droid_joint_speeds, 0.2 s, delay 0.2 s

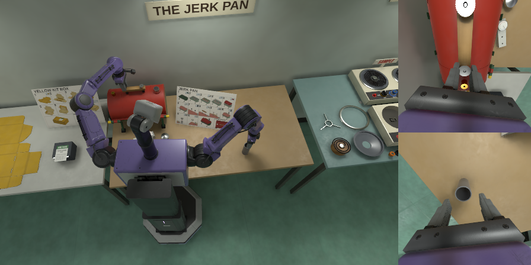R joints 155 38 -44 111 -7 -30 67, 301 -562 159, 0 0 -100, 98 -21 0, 66. L joints 126 26 39 67 -19 -93 135, 618 256 349, 0 0 -100, -100 6 0, 26. Torso joints 795. Base. Camera -417 -222 1591, 48 0 -88, -1 -100 0

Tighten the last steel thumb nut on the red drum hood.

[0.00, 0.00, 0.00, 0.00, 0.00, 0.00, 0.00, 0.30, -0.04, 0.04, 0.10, 0.00, -0.07, -0.04, -0.40, 1.00, 0.000, 0.000, 0.000, 0.00]
